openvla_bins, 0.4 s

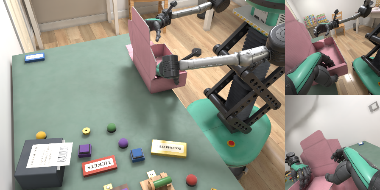R 34 -256 1127, 2 84 -54, -91 -21 -35, 51, tips 15 14 124, 21 80 126, 4 80 125, -12 80 122, -28 83 109. L 123 -63 1013, 33 53 78, 40 67 -62, 26, tips 16 -26 124, 21 -66 125, 5 -67 125, -12 -67 121, -28 -71 109. Base. Camera 1482, 0 -74 -68

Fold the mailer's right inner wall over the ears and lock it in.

130 106 162 166 89 129 157 128 125 128 128 131 128 128 131 128 127 132 128 129 133 128 121 128 131 107 118 137 100 128 132 128 128 124 128 128 124 128 128 124 128 128 124 128 128 128 128
